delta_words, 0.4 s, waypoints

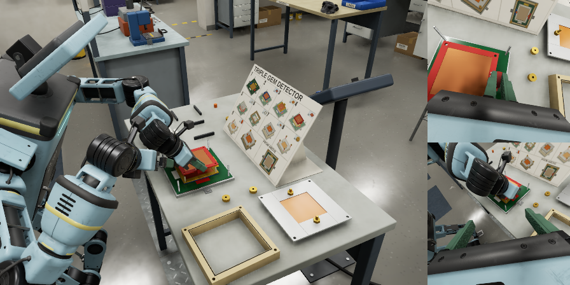R -199 521 726, 15 64 75, 98 0 -20, 110. L -75 675 902, 59 77 24, 39 -2 -92, 10. Base. Camera 749, -3 54 84, 100 5 0

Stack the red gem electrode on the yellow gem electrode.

R right 0 L left 1 down 10 away 1 tipaway 0 close 10
